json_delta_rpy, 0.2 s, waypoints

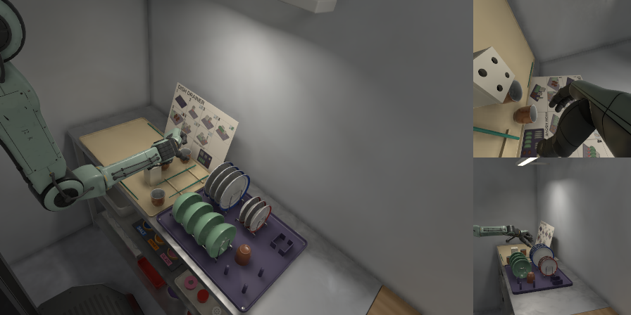R 625 184 941, 67 3 -74, 26 93 27, 75, tips 19 9 149, 30 103 150, 8 103 150, -13 48 79. Base. Camera 60 -622 1729, 59 51 -63, 74 -65 16

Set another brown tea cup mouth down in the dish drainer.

{"arm": {"position": {"x": 7.6, "y": 46.6, "z": -40.0}, "rotation": {"roll": -13.3, "pitch": -5.2, "yaw": 15.5}, "thumb": {"thumb_x": 0.0, "thumb_y": 0.4, "thumb_z": 0.0}, "index": {"index_x": 0.7, "index_y": -1.2, "index_z": 0.0}, "middle": {"middle_x": 0.0, "middle_y": 0.2, "middle_z": 0.0}, "ring": {"ring_x": 0.0, "ring_y": 0.0, "ring_z": -0.5}}}
